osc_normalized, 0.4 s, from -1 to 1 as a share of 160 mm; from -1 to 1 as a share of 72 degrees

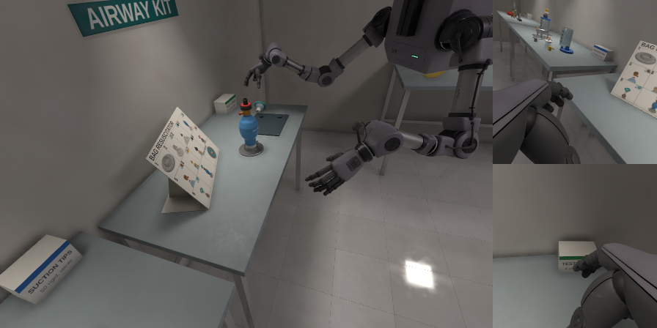R 670 -434 208, 37 27 -89, 51 -86 -4, 96, tips 15 -12 123, 26 105 124, 5 106 125, -11 40 66, -27 38 59. L 581 342 134, 51 -57 -64, -74 -67 1, 96, tips 15 26 117, 27 -119 116, 5 -119 117, -17 -119 114, -42 -113 95. Base. Camera 863 920 654, -5 -80 -60, -98 15 -12

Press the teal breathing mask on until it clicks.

[-0.115, -0.206, -0.217, 0.067, -0.067, 0.080, -1.00, 0.000, 0.000, 0.000, 0.000, 0.000, 0.000, 0.000, 0.000, 0.000, 0.000, 0.000, 0.000, 0.000, 0.000, 0.000, 0.000, 0.000, 0.000, 0.000, 0.000, 0.000, -1.00, 0.000, 0.000, 0.000, 0.000, 0.000, 0.000, 0.000, 0.000, 0.000, 0.000, 0.000, 0.000, 0.000, 0.000, 0.000, 0.000, 0.000, 0.000]
